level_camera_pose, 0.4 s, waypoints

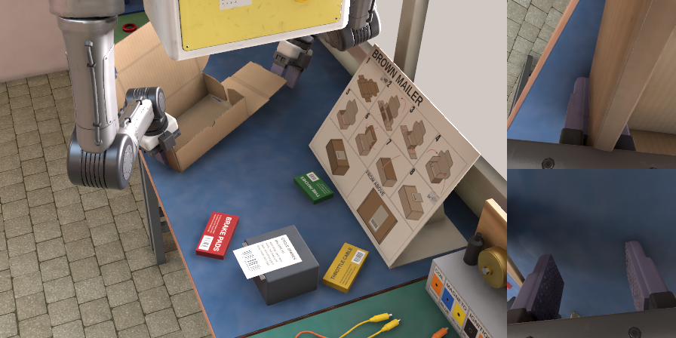R 76 1012 1521, -38 85 -37, 60 53 60, 60. L -216 1031 1228, 14 98 13, 69 -19 70, 9. Base. Camera 1916, 0 66 75, 100 0 0
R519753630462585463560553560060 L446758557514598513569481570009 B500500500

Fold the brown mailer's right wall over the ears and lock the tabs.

R512752623448568448548574548060 L447758558506600506570491571000
